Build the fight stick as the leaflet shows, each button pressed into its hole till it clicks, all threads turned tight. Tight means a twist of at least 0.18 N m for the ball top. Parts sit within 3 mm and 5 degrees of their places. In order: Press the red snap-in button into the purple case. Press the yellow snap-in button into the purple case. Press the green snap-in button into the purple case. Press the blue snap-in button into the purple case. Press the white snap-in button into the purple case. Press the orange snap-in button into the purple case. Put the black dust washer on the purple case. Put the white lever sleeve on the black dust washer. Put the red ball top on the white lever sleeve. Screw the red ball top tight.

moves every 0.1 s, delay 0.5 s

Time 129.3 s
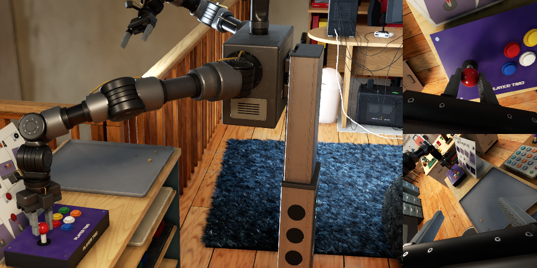C521 R434623819470557423425536556110e512608887 L389708610500600500575500566032e446619628

hold
L500500500500500500500
hold
hold
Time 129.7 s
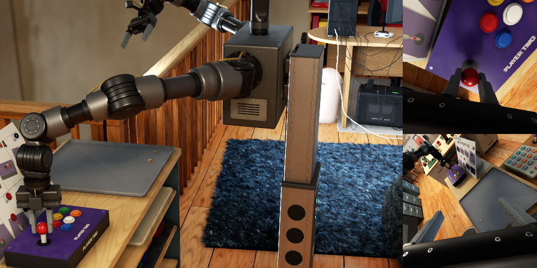C521 R434623818470557423425536556110e511608887 L389708610500600500600500500032e446617627

L500500501500500500512
hold
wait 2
L501499499500496500500
L501500499500478500500
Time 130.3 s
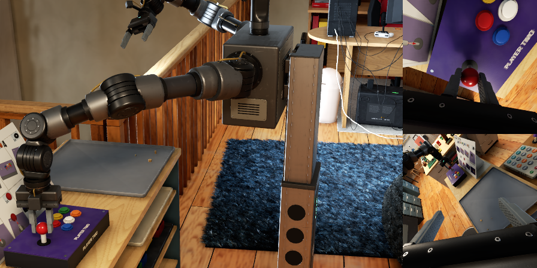C521 R434623819470557423425536556110e511608887 L389708610500600500600500496032e446617627

L500500500500458500500
L500500500500446500500
L500500500500442500500
L501500500500441500500
L500500500500442500500
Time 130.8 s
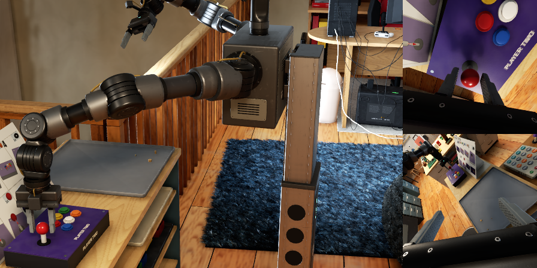C521 R434623819470557423425536556110e512608887 L389708610500600500600500497044e446617627

L500500500500442500500
L500500500500443500500
L501500500500442500500e500501499
L501500500500442500500
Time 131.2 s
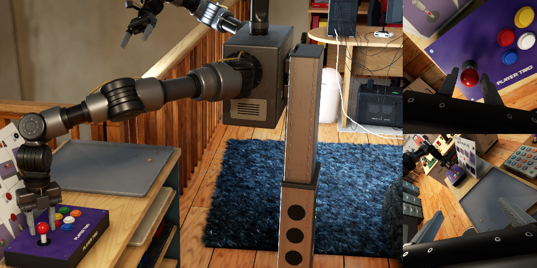C521 R433623819470557423425536556110e512608887 L389708610500600500582500557044e446620628

L500499500500442500500e501498499
L500500500500442500500
L500499500500442500500e501499500
L500500500500442500500
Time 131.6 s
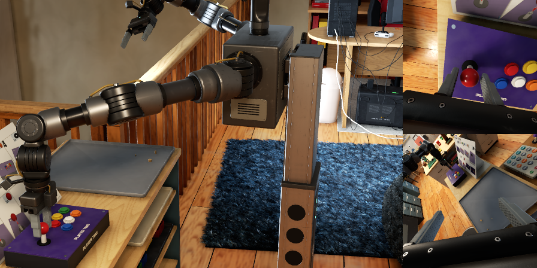C521 R434623819470557423425536556110e511608887 L389708610500600500518500598044e445623629

L500500500500442500500e501498500
L501501501500441500500
L501499500500441500500e502497497
L501499500500442500500
